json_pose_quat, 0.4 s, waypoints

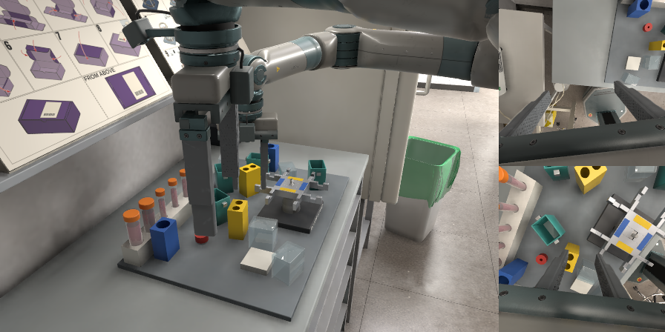R 662 -170 1036, 0 0 -100, -99 -12 0, 54. L 636 204 1230, 0 0 -100, 0 -100 0, 128. Base. Camera 523 620 1484, 15 -88 -45, -99 -16 -2
{"right": {"position": [0.662, -0.170, 1.036], "rotation": [0.002, 0.750, -0.662, -0.002], "gripper": 0.054}, "left": {"position": [0.636, 0.204, 1.230], "rotation": [0.000, -1.000, 0.000, 0.001], "gripper": 0.128}, "base": [0.000, 0.000, 0.000]}

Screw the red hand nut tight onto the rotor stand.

{"right": {"position": [0.756, -0.101, 1.017], "rotation": [0.000, 0.859, -0.512, 0.003]}, "left": {"position": [0.635, 0.205, 1.231]}, "base": [0.000, 0.000, 0.001]}
